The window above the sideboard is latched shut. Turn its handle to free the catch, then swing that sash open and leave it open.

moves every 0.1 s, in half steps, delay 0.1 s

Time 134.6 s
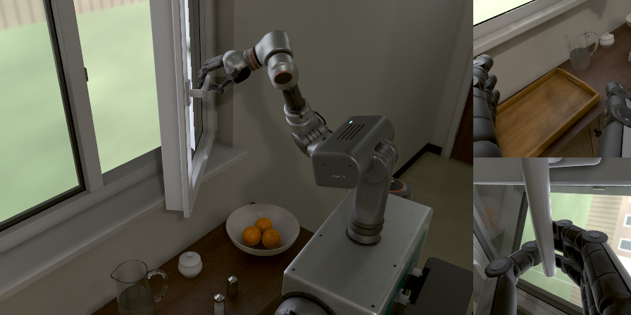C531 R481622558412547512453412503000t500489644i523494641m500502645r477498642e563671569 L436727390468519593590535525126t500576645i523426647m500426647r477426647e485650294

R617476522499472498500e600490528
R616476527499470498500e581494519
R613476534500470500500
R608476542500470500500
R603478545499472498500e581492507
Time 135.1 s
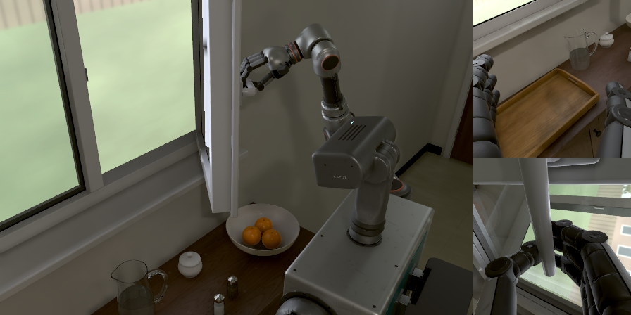C531 R509622562412547488454412490000t500489644i523494641m500502645r477498642e588675576 L436726390468519593590535525126t500576645i523426647m500426647r477426647e485649294

R593478547499474498500e574484504
R583478546500476500500e555482500
R565478541500480500500i500497498e540472500
R550478537501484497500e537476498 Le500502500
R537478528502488499500
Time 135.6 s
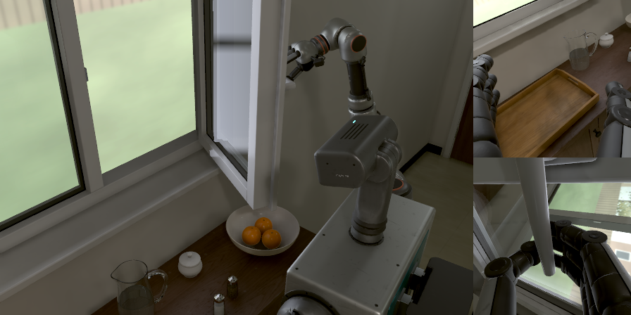C531 R531622571417546468457411481000t500488644i523494641m500501644r477498642e607674576 L437726390467519593590536524126t500576645i523426647m500426647r477426647e485649294

R523488521502490499500t500521490i500498499m500493496r500496498
R513488516t500504499i500499500m500499500r500499500e502484499
R508486512501496497500t500499500i500501500m500501500r500501500e502480499
R505488508t500499500i500502500m500502500r500502500
Rt500501499i500503500m500503500r500503500
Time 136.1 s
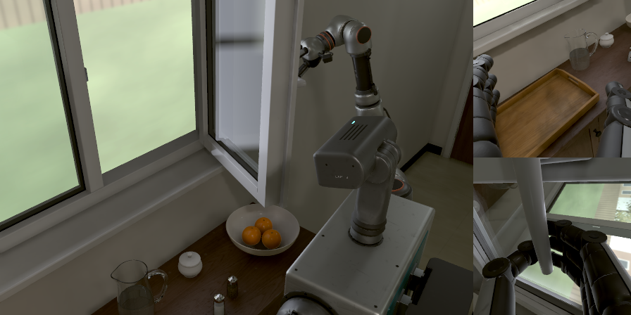C531 R536621574420547463459411479001t500482646i523494641m500502645r477498643e612672576 L436726390467519593590535525126t500576645i523426647m500426647r477426647e485650294

Rt500502498i500503500m500504500r500503500
Rt500498498i500514503m500511501r500512502
Rt500491498i500520504m500517502r500519503
Ri500519505m500514502r500516503
R502502499t500496499m500507501
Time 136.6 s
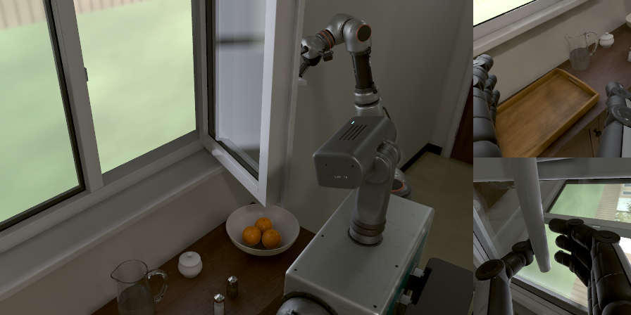C531 R536620575420547463458412478021t500476645i523509644m500515646r477512645e612671576 L436726390467519593590535525126t500576645i523426647m500426647r477426647e485650294

R503506501t500495500i500512502m500507500r500509501
R504506502t500491500i500514501m500511500r500513501
R505504504t500486500i500518500m500516500r500517500
R508502505t500483500i500519500m500519500r500519500
R510498505t500481500i500520500m500519500r500519500
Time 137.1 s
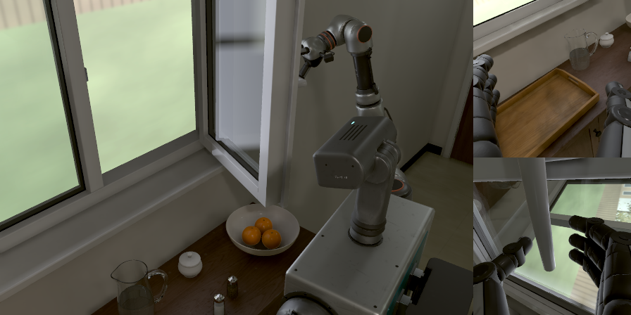C531 R537621575420547463458412478048t500465645i523530647m500531647r477531647e613672575 L436726390467519593590535525126t500576645i523426647m500426647r477426647e485650294

R520490509t500487500m500514500r500514500
R530482514t500493500e517482496
R545472521500504500500t500498500e532470494
R560464526500510500500e539466491
R568462527500516500500e543466489
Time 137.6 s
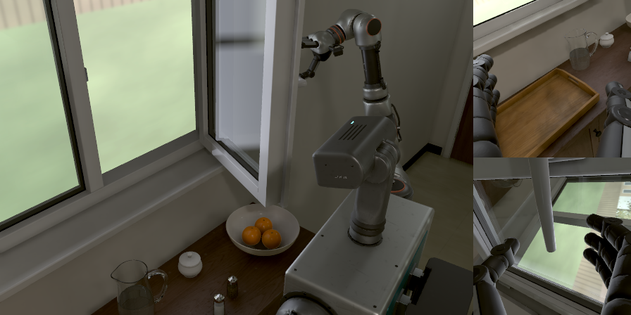C531 R545617579419547465458412479078t500451645i523547647m500547647r477547646e617668575 L436726390467519593590535525126t500576645i523426647m500426647r477426647e485650294

R566462528500520500500e536472489
R553468523501518502500e523480492
R534478516501512502500e522482493
R518488510500508500500e516488495
Re508494497
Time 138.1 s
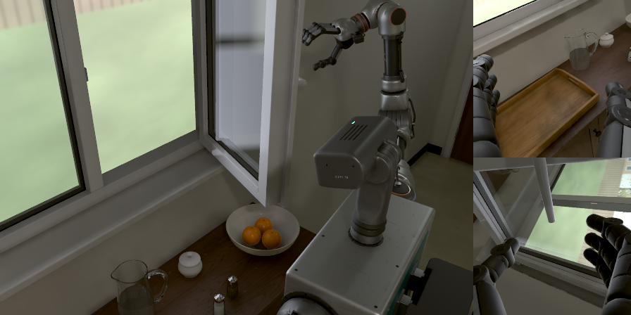C531 R559608585415547477456412485079t500451645i523547647m500547647r477547646e626661572 L436726390467519593590535525126t500576645i523426647m500426647r477426647e485650294

hold
hold
hold
hold
hold
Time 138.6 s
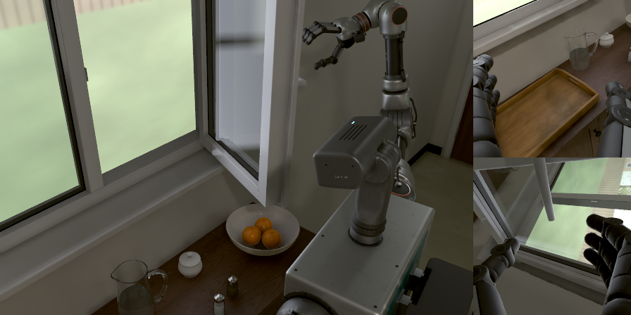C531 R560608585415547477455412486079t500451645i523547647m500547647r477547646e627661572 L436726390467519593590535525126t500576645i523426647m500426647r477426647e485650294

hold
hold
hold
hold
hold
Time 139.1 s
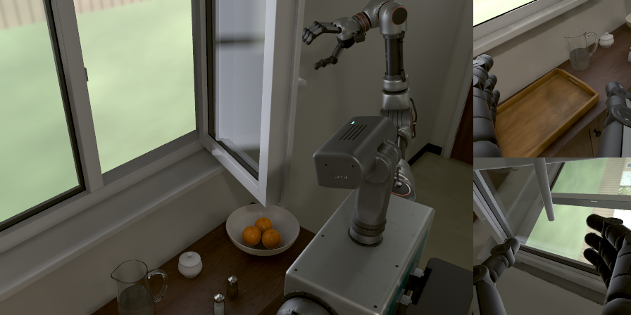C531 R560608585415547477455412486079t500451645i523547647m500547647r477547646e627661572 L436726390467519593590535525126t500576645i523426647m500426647r477426647e485650294

done
